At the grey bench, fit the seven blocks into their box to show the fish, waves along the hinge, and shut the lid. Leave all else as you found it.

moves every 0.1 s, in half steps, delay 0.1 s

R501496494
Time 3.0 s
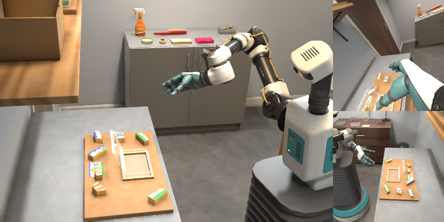C528 R509666598417547470474515595096t515488623i521606624m504606625r487607622l472604602e599631651

R501492494
R502480496e499490503
R505466497e504466499
R505452497e508440494
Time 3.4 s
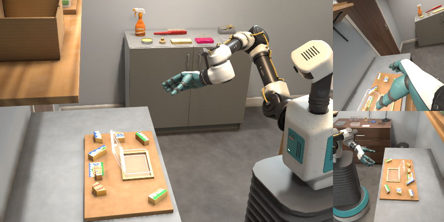C528 R509664598417547470474515595096t515488623i521606624m504606625r487607622l472604602e599630650

R504444495501500502500e514424488
R501436494e516420484
R501442494e511430488
R501450494e505438494
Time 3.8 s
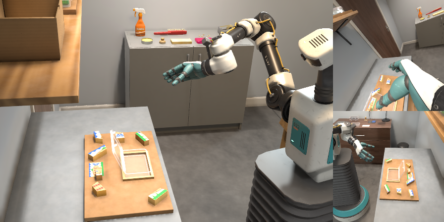C528 R510653598417546470473515595096t515488623i521606624m504606625r487607622l472604602e603614647

R499452496e502442496
R499450496e503440493
R499452496e503442493
R501454494e499446496
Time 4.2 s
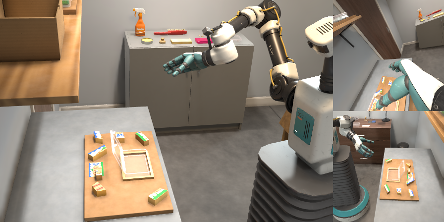C528 R510644598417547470473515595096t515488623i521606624m504606625r487607622l472604602e605601644

R501454494e499448498
R499452496e499448498
R499452496e499448498
R499454496e497450499
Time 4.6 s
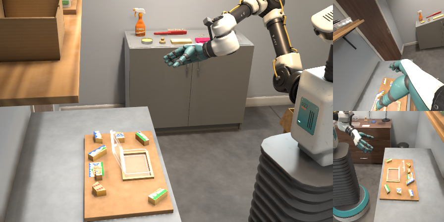C528 R510636598417547470474515595096t515488623i521606624m504606625r487607622l472604602e606588642

R499454496e497452499
R499452496e497452499
R499458496e494454502
R498468494499500498500e488458503
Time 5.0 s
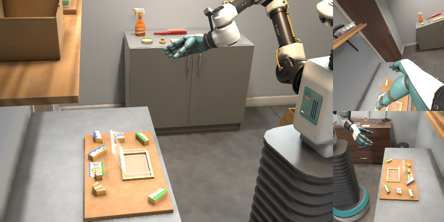C528 R510627598417547470474515595096t515488623i521606624m504606625r487607622l472604602e606577640

R498482494e489476505
hold
hold
hold
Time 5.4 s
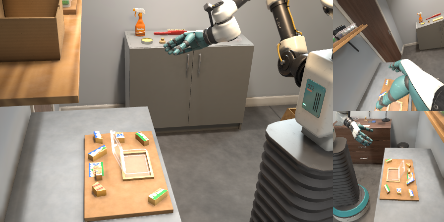C528 R509625597417547470474515595096t515488623i521606624m504606625r487607622l472604602e605570639

hold
hold
hold
Ri499500500m500491500r500498500
Ri497500500m500470494r500475500l501490505
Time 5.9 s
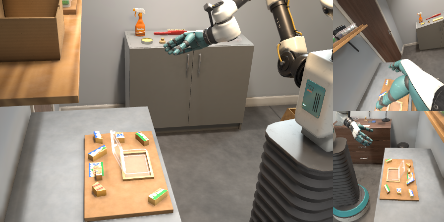C528 R509624597417547470474515595096t515488623i521606624m504606625r487607622l472604602e605570639

Ri495500500m501447474r501445484l504460505
Ri495500500m502450453r502441458l507438483
Rm502471457r502463446l506449456
Rm501491476r501488463l503477457
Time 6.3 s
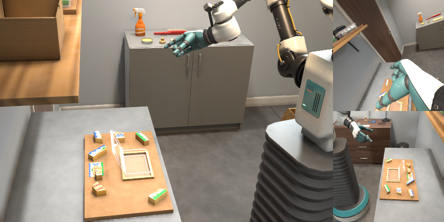C528 R509624597417547470474515595073t515488623i516605624m505547589r489544593l477549598e605570639

Rm500499493r501499485l500498474
Rr500501497l500500494
Rm500500499r500500498l501500498
Rr500500499l501500498
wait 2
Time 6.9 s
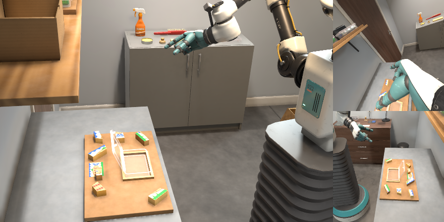C528 R509624597417547470474515595072t515488623i515605624m506544574r490540566l479539561e605570639

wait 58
R495502496493502497500t500508502i500490502
R488506494485506496500t500512502
R482512491474510494500t500512501i500491501
R476514490467512494500t500509500i500495500
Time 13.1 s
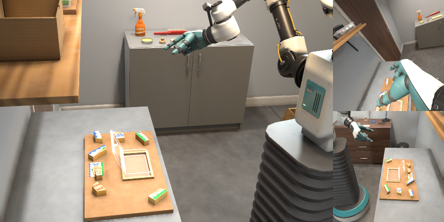C528 R509625597417547469475520595061t515495625i515597625m506544574r490540566l479539560e604571639

R475514488461514493500t500502500i500496500
R474516491461514493500t500499500i500499500
R474514491461516493500t500506500i500492500m500500499r500500499l500500499
R474514494462516494500t500502500i500498500m501500500r501500500
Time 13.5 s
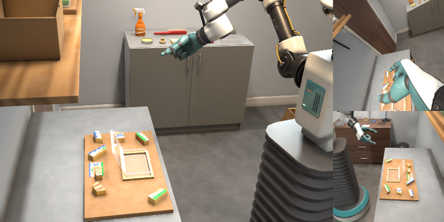C528 R504628596416543466485543589052t515501625i515592626m506544574r490540566l479539560e600572639

R474510494464518493500t500508500i500491500m500500499r500500499
R474512494464518493500t500499500i500502500m500500501r500500501
R472510495462518494500
R473510496463518496500
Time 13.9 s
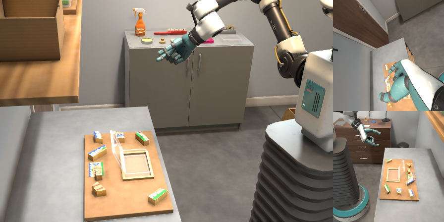C528 R499631595414538466497564577043t515507625i515585626m506544574r490540565l479539559e596573639

R472510498463518496500
R472510498465518495500
R474510498465518495500
R476508497465520495500
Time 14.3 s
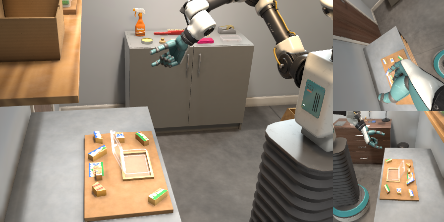C528 R493633595411532468508581559047t515504625i515589626m506544575r490540566l479539559e592577640

R478510496462520494500
R478510496464520493500
R482512495464518493500
R485512493465518492500
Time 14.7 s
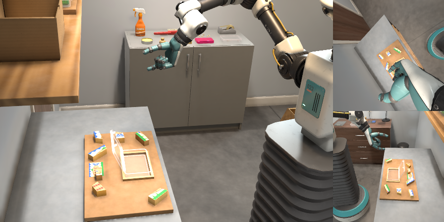C528 R488636595408528473518592535047t515504625i515589626m506544575r490540566l479539559e588580640

R488512489463516492500
R490512485463516489500
R495514482462514487500
R501514477464512486500
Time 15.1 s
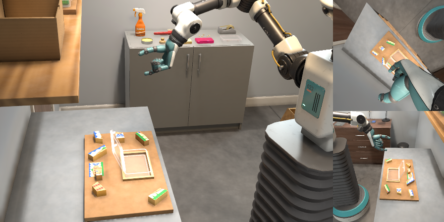C528 R485638594407528476526596510047t515504625i515589626m506544575r490540566l479539559e585583642

R504512473464510486500
R504510473464512486500
R504508473463512484500
R503508476463512484500
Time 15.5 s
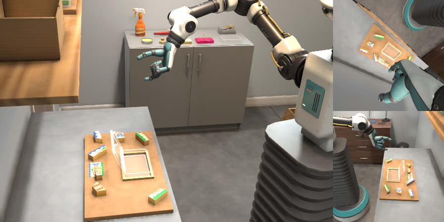C528 R485642590408531477535592484047t515504625i515589626m506544575r490540566l479539559e583587643

R500504478464512486500
R498502482464514486500
R496500483464514486500
R497502485464514486500
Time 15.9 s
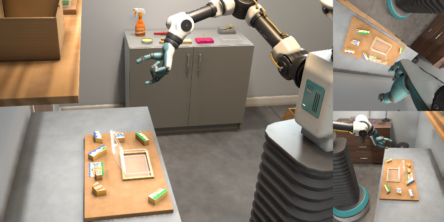C528 R484643586409535477541581459047t515504625i515589626m506544575r490540566l479539559e582591645

R494500487464514486500
R493498490464516486500
R491496494465516485500
R491498497467518487500
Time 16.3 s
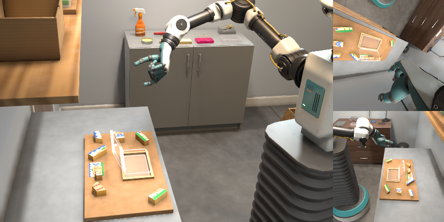C528 R483644584410538477543565437047t515504625i515589626m506544575r490540566l479539559e581596647

R487498499467518487500
R487498502467518487500
R485498506465520485500
R484498509465520485500
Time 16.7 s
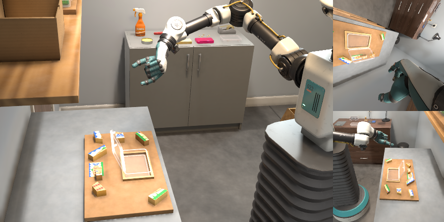C528 R481644584412542479540544420047t515504625i515589626m506544575r490540566l479539559e580600649

R484500511468520485500
R483500514468520485500
R484504516468520485500
R482504520467522484500
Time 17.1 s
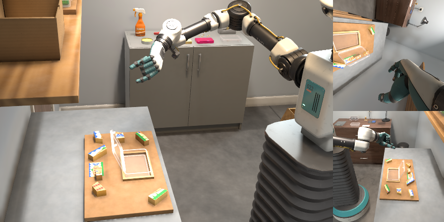C528 R477645586414547481532521408047t515504625i515589626m506544575r490540566l479539559e580604650

R481506522470522484500
R481506525470522484500
R482510527470522484500
R483512529469524483500
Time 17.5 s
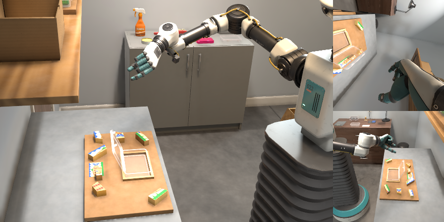C528 R473647591416552483519498402047t515504625i515589626m506544575r490540566l479539559e579609652

R485516532470524484500
R487522533471524486500
R489532537471526486500
R493542536473528485500
